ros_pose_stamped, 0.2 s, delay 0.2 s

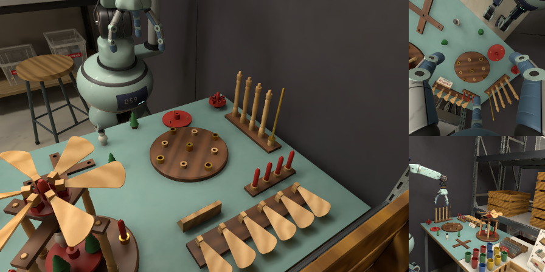R 331 -98 1135, 0 0 -100, 0 100 0, 129, tips 0 -73 147, 63 36 147, -63 36 147. Base. Camera 1054 -472 1432, -59 52 -62, 64 77 4
pose: {position: {x: 0.3315, y: -0.0980, z: 1.1350}, orientation: {x: 0.000, y: -1.000, z: 0.000, w: 0.000}}
gripper: {position: 0.1291}
thumb: {thumb_x: 0.0000, thumb_y: -0.0725, thumb_z: 0.1471}
index: {index_x: 0.0628, index_y: 0.0362, index_z: 0.1473}
middle: {middle_x: -0.0628, middle_y: 0.0362, middle_z: 0.1473}
base: {forward: 0.0000, left: 0.0000, turn_left: 0.000}

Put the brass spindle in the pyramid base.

pose: {position: {x: 0.3863, y: -0.0463, z: 1.1318}, orientation: {x: -0.058, y: -0.998, z: -0.015, w: -0.008}}
gripper: {position: 0.1048}
thumb: {thumb_x: 0.0000, thumb_y: -0.0631, thumb_z: 0.1469}
index: {index_x: 0.0500, index_y: 0.0291, index_z: 0.1470}
middle: {middle_x: -0.0500, middle_y: 0.0291, middle_z: 0.1470}
